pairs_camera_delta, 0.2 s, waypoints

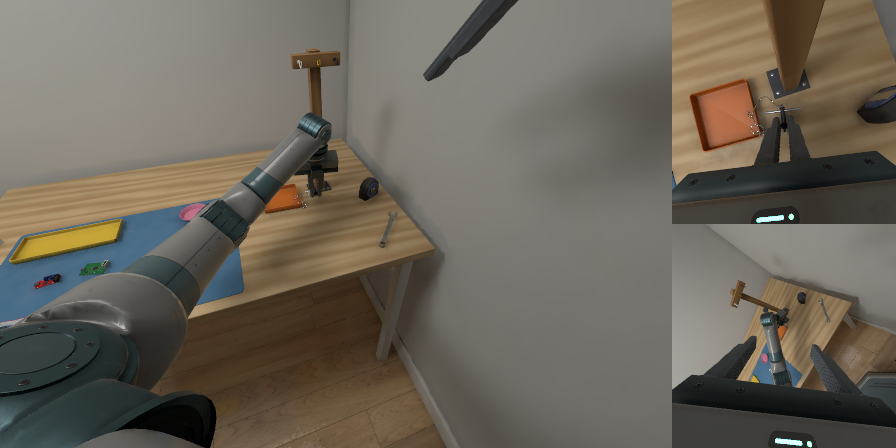R 89 -227 323, -21 12 97, 51 86 1, 100. L -67 -106 938, -5 51 86, 99 -11 12, 14. Camera 583, 0 -75 -66

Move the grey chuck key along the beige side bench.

R: position x=+0 y=+0 z=-1 rotation rx=+0.1 ry=-0.1 rz=-0.6 | L: position x=-34 y=-92 z=-125 rotation rx=+3.2 ry=+9.0 rz=+14.9 grip=-14
